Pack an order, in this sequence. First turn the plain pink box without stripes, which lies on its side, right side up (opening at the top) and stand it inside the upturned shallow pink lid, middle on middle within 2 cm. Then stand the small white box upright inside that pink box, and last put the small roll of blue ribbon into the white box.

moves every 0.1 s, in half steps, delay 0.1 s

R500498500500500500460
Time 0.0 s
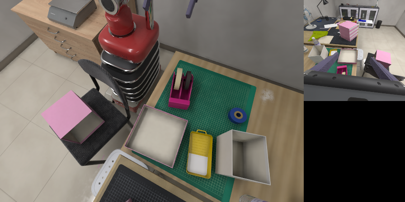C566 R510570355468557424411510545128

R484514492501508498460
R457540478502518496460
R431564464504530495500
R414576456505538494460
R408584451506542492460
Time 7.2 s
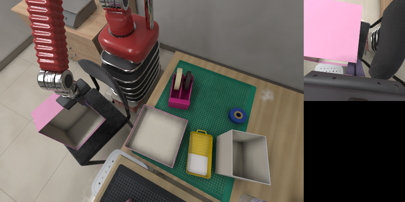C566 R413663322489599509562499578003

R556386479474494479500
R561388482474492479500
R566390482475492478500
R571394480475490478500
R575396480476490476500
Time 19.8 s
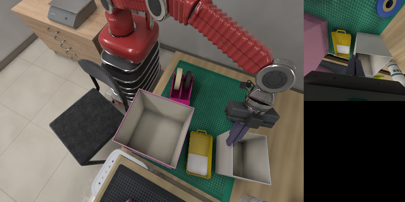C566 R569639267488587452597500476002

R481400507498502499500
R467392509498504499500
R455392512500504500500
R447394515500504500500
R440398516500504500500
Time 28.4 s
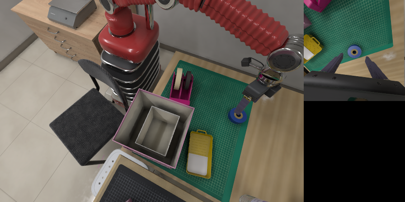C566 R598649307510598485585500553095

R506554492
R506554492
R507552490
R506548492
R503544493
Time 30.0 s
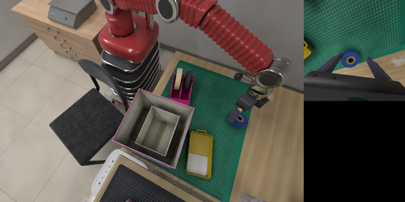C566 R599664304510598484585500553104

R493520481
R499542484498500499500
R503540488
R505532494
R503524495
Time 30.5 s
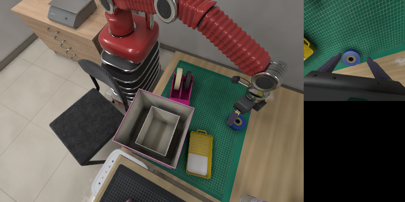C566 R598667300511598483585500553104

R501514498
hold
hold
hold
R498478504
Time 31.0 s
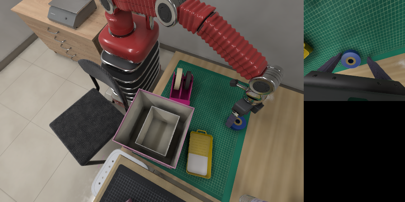C566 R598671300511598482585500553104

R495456506
R492440503
R488450497498500499500
R490480484496500498500
R495516478496500498500
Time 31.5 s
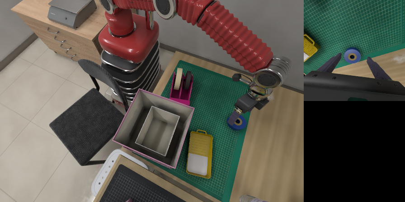C566 R597661300512598481585500553104

R500540480
R504540486
R506534492
R505524494
R503512497
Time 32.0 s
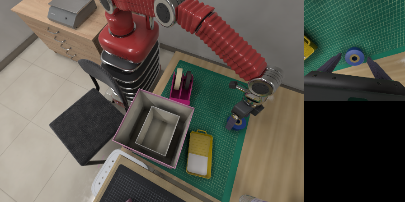C566 R597670296512597480585500553104

R500504500
hold
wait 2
R500498500500500500461
hold
hold
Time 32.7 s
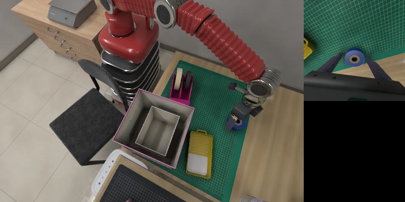C566 R597671296512597480585500553104

hold
hold
hold
hold
hold
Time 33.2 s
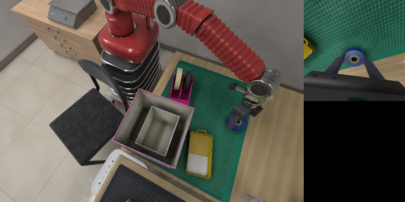C566 R597671295512597480585500553076

R498486504
R497464507
R488432508500496500500
R475408502502490501500
R458396492502484501500
R446396484503482503500
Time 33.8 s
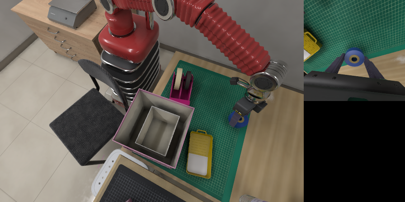C566 R594660296513597481583500556076

R435400479503484503500
R429406476503484503500
R424412474501484503500
R419418474501484503500
R415422474502484501500
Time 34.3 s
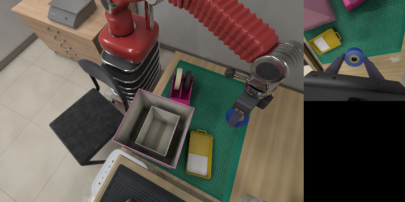C566 R578636291513598484574501568076

R411424474502484501500
R407430477501484503500
R403434477501484503500
R399440480503486503500
R396444481503486503500
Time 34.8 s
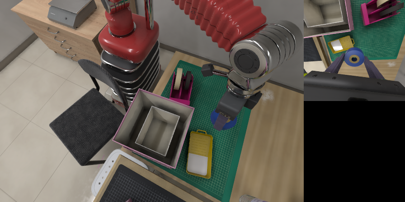C566 R556618285514598487563501577076

R393452484501484503500
R390456485501484503500
R388464486501484503500
R386474489503484503500
R389488493501484503500
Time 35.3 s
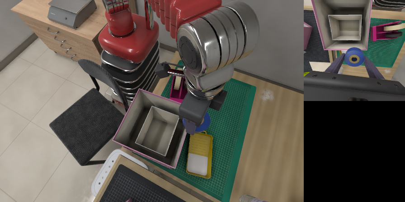C566 R528606281514599491552501585076

R398504497501486503500
R421520499501486503500
R450534499501490503500
R478534501501494503500
R493518501
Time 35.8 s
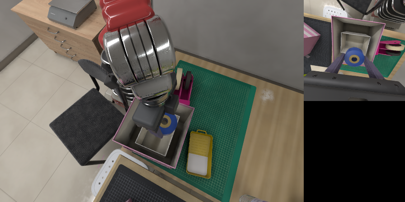C566 R506609280514599494541500591076

hold
hold
R497520501
R496546500
R494572499
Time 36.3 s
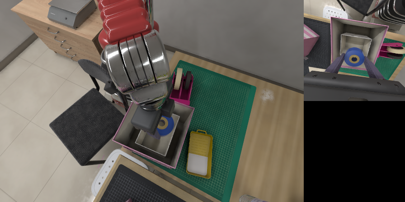C566 R505614280513599494540500592076

R494584499
R496596500
R498602499
R500604500
R500606500
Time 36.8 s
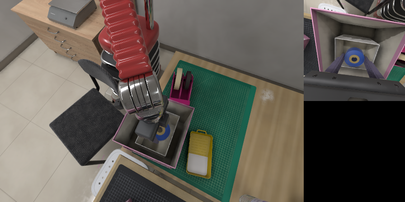C566 R504638280513599494540500592076

R500604500
R500602500
R500578500
R500552500
R499534502
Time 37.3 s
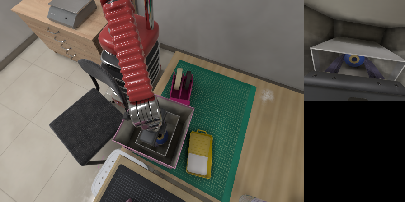C566 R504662280513599494540500592076

R499530502
R500524500
R500520500
R500516500499500497500
hold
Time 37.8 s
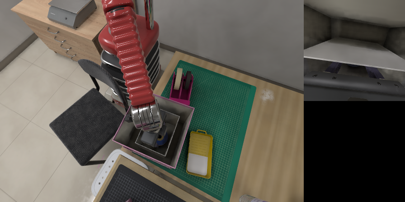C566 R504667280513599494540500592076

hold
R500498500500500500500
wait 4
R500498500
hold
hold
hold
R500498500500500500518
hold
hold
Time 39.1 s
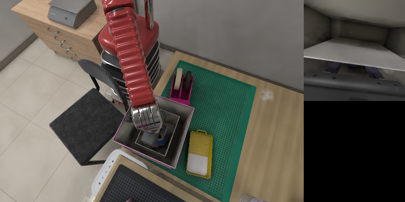C566 R504667279513599494540500592076

hold
hold
hold
R502494501
R501474503499500497500
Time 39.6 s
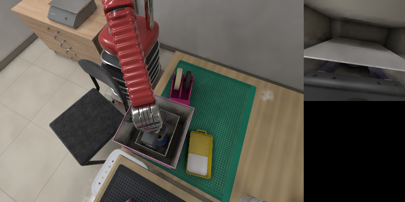C566 R504667279512599494540500592094

R499448502
R497416501
R500396500
R499382502
R499382502
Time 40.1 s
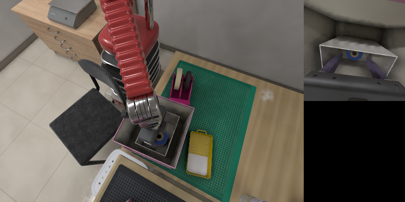C566 R503653280514599494540500592094

R498380504498500499500
R498384504495500497500
R494394513483500494500
R493408521473500492500
R491420529466500489500
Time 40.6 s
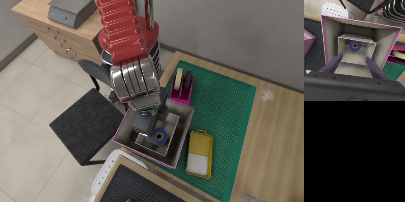C566 R503624281515598488540505592094

R491430529464500488500
R489436528462502487500
R489438528461502489500
R492442527465500490500
R494446523469500490500
